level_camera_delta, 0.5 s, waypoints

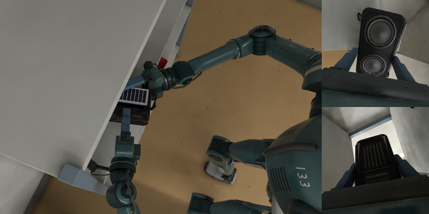R -39 805 299, -87 -13 -47, -4 98 -20, 88. L -29 803 227, 1 19 98, 7 -98 19, 84. Camera 1805, 9 94 32, 100 -9 0

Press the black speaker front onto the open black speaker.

R498502502500501499490 L502495501500501501490
